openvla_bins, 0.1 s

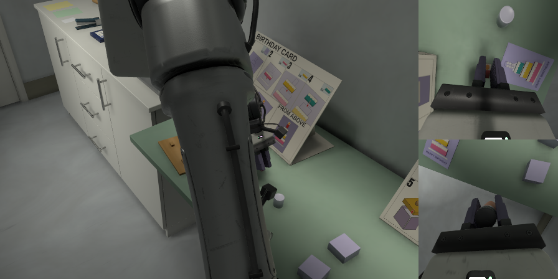R 89 217 839, 24 32 92, 91 26 -32, 28. L 156 73 1141, 29 94 19, -82 34 -45, 13. Base. Camera 825, 0 -79 -62

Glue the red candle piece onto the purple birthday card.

128 128 128 128 128 128 0 125 129 126 128 107 112 22 128 128 128
